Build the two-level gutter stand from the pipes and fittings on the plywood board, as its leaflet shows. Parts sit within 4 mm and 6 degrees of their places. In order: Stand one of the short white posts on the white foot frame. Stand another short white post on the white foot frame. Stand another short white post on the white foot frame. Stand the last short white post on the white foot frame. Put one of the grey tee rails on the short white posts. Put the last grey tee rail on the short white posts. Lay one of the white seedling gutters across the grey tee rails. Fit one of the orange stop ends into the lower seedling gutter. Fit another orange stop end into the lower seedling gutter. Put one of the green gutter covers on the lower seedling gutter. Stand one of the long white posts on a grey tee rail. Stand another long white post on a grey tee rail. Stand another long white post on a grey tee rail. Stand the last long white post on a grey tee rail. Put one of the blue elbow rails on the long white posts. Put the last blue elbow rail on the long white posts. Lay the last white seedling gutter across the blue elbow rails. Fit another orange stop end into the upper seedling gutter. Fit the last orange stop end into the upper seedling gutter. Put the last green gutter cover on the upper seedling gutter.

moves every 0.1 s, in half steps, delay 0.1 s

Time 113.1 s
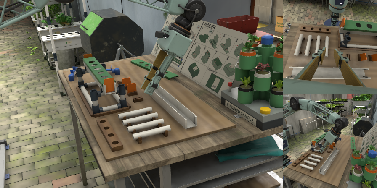C523 R498629558446583486472498596038e432525547

R493530487
R493514495
R498504500
hold
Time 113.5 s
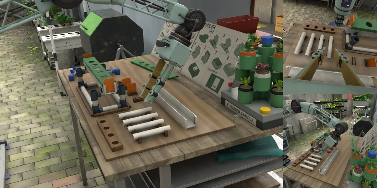C523 R497636555445581481466500594038e433529548

hold
hold
hold
hold
R492510497
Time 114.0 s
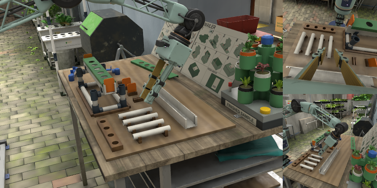C523 R497636555446582480466500594038e433528548

R485522493
R477534490
R473542491
R471542491
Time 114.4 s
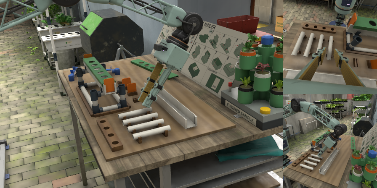C523 R494640554446581480466500594038e433527548

R477534492
R483524494
R489514495
R496508498
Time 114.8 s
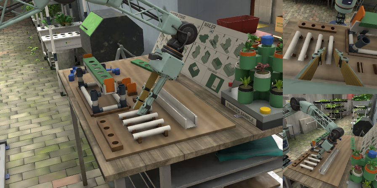C523 R488648552446581480466500594038e432525548

hold
hold
R500500500500500498462
hold
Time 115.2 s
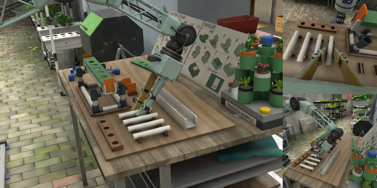C523 R488649552446582480466500594038e432524547

hold
hold
hold
hold
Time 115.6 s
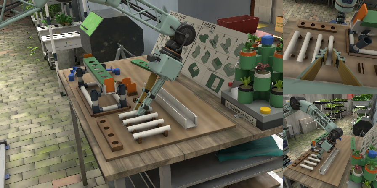C523 R488649552446582480466500594020e431523547

R500498500
R500488500
R500470500
R502442500502500498500
R500420500503502494500
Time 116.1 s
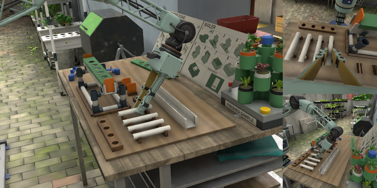C523 R488645552447582480466500594020e431521547

R500408500505506485500
R500408500508508479500
R500408500509510475500
R500408502509510473500
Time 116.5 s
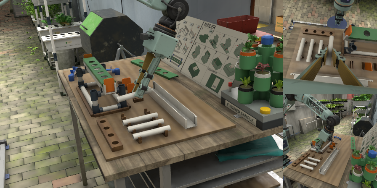C523 R488626552456589486469500595020e422503544

R499408506509510471500
R494408517507510471500
R489410525507510471500
R479422546507510469500
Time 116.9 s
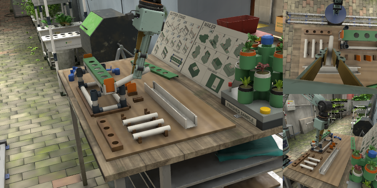C523 R487607554475597494477500597020e406477540

R469440568507512467500
R459458587506512465500
R454472597506512463500
R450482600506512463500
